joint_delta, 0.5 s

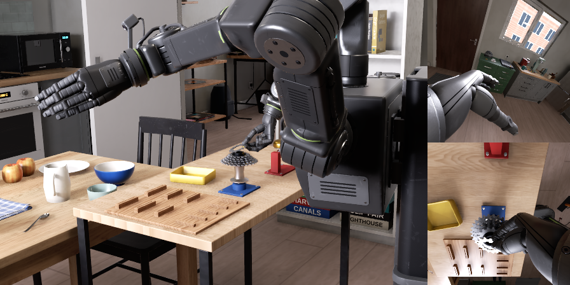R joints 114 95 -117 95 112 -67 139, 464 -467 140, 71 59 -39, -36 -16 -92, 0, tips 13 35 104, 21 43 105, 6 44 104, -8 35 47, -18 35 43. L joints 18 133 0 133 63 -71 169, 450 405 425, 89 4 -45, 4 -100 0, 81, tips 13 10 103, 18 -89 104, 3 -89 105, -11 -90 102, -24 -88 86. Torso joints 694. Base. Camera -186 1182 567, 41 -88 -23, -91 -41 -3

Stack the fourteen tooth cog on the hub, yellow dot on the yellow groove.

R491502493497518516506500t506530483i495484491m498487492r500500500l500500500 B500500500
